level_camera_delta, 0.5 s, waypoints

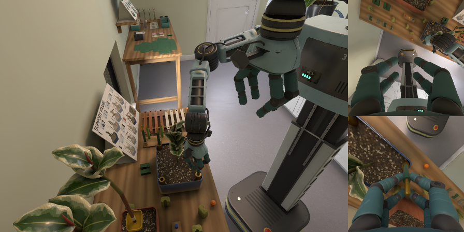R 51 638 446, 1 100 -2, 73 -3 -68, 8, tips 18 -11 130, 19 13 131, -19 6 128, -19 -5 128. L 162 239 313, 0 100 0, -49 0 87, 30, tips 19 23 131, 19 -23 131, -19 -23 131, -19 23 131. Base. Camera 834, -4 65 76, 100 6 0

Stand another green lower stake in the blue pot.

R499513500500500500492t500516493i500475486m500484491r500516491 L500500500500500500499t500500499i500500500m500500500r500500500
